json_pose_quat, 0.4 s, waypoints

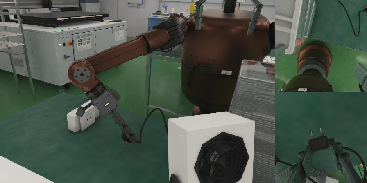R 700 -175 836, -26 50 -82, -64 -73 -24, 35. L 512 38 1180, 0 0 -100, 0 -100 0, 138. Camera 1225 114 1269, -81 -41 -41, -47 88 3
{"right": {"position": [0.700, -0.175, 0.836], "rotation": [0.206, -0.905, 0.305, 0.213], "gripper": 0.035}, "left": {"position": [0.512, 0.038, 1.180], "rotation": [0.000, -1.000, 0.000, 0.001], "gripper": 0.138}}

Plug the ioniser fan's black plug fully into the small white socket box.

{"right": {"position": [0.677, -0.233, 0.837], "rotation": [0.130, -0.870, 0.471, 0.070], "gripper": 0.000}, "left": {"position": [0.510, 0.038, 1.181], "rotation": [0.000, -1.000, 0.000, 0.000]}}
